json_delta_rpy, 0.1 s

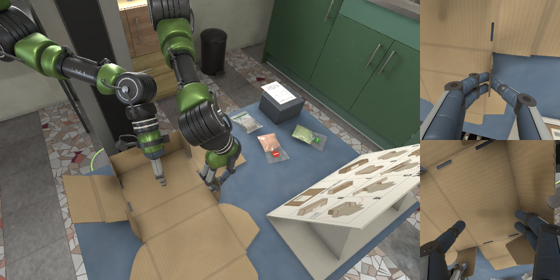R 461 14 63, 3 8 -100, -95 30 0, 87, tips 0 -53 145, 12 51 147, -12 51 147. L 589 123 59, 10 -16 -98, 4 99 -16, 0, tips 0 8 145, 12 -8 146, -12 -7 147. Base. Camera 852 -83 640, -53 36 -77, 53 85 3

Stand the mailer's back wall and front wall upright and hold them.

{"right": {"position": {"x": -11.7, "y": -0.7, "z": 7.3}, "rotation": {"roll": -1.0, "pitch": 0.0, "yaw": 2.7}, "grip": 0.72}}
